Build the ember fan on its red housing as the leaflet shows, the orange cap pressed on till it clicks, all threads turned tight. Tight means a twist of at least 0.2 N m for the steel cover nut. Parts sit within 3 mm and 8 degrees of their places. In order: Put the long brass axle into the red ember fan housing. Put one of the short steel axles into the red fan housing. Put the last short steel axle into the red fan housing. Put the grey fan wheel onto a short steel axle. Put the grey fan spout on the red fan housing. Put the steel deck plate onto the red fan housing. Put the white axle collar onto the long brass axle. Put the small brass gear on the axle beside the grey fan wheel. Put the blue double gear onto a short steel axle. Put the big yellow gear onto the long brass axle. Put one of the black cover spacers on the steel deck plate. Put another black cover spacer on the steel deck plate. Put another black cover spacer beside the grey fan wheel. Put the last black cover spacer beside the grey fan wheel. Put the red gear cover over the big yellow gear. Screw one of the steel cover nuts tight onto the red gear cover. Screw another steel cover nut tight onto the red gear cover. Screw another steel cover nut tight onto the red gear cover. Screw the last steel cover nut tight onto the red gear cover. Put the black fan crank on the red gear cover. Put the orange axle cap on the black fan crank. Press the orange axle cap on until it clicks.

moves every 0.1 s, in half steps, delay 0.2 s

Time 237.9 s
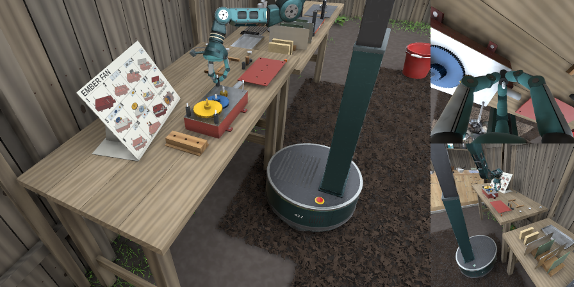C538 R487652551500600499548501588012t500488652i514508652m487507652e561592574

Rt500507497i491496496m509496496
Rt500503498i496498498m504498498
Rt500499500i501500500m499500500
hold
Rt500498500i501501500m499501500
Rt500498500i502501500m498501500
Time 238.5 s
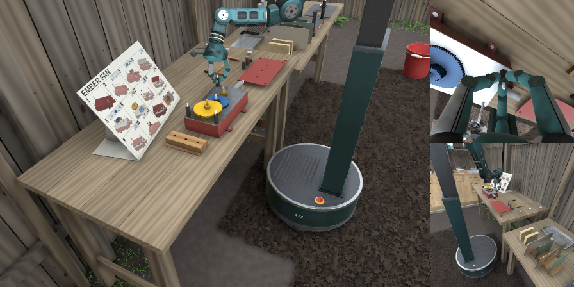C538 R487652551500600499548501588015t500487652i515509652m486508652e561592574

Rt500496500i503502500m497502500
Rt500497500
Rt500496500i501501500m499501500
hold
hold
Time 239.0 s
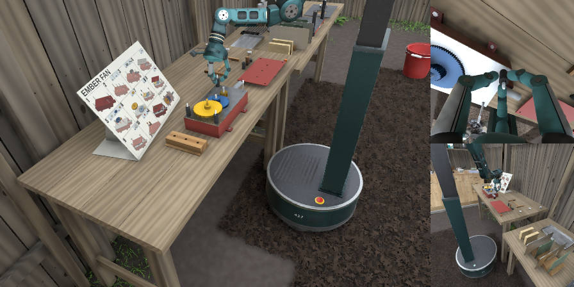C538 R487652551500600499548501588022t500482652i518510652m483510652e561592574

R500492500t500499500
R500480500t500498500i501501500m498501500
R500458500t500495500i504502500m495503500
R503440503t500495500
R510440529
